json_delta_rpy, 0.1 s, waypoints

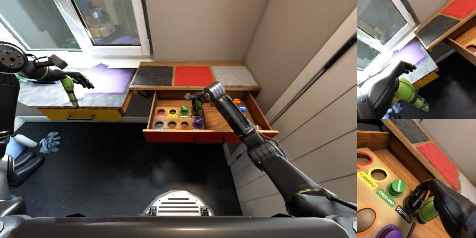R 586 -103 56, 1 1 -100, 98 20 1, 54, tips 15 12 124, 24 81 125, 6 81 125, -10 41 64, -22 40 57. L 480 383 239, 0 0 -100, -100 0 0, 96, tips 15 12 123, 21 -106 124, 4 -106 125, -13 -107 122, -28 -104 102. Base. Head 0 50. Camera 99 2 543, 64 0 -77, 0 -100 0

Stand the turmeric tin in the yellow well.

{"right": {"position": {"x": 0.2, "y": 0.0, "z": 0.2}, "thumb": {"thumb_x": 0.1, "thumb_y": 0.1, "thumb_z": 0.0}, "index": {"index_x": -0.1, "index_y": 0.8, "index_z": 0.0}, "middle": {"middle_x": -0.1, "middle_y": 0.8, "middle_z": -0.1}, "ring": {"ring_x": 0.0, "ring_y": -0.4, "ring_z": 1.8}, "little": {"little_x": 0.9, "little_y": 0.0, "little_z": 2.4}}, "left": {"position": {"x": -0.6, "y": -0.2, "z": 0.3}, "rotation": {"roll": 0.1, "pitch": -0.1, "yaw": 0.0}}, "base": {"forward": -0.1, "left": 0.2, "turn_left": 0.0}, "head": {"pan": 0.2, "tilt": -0.1}}
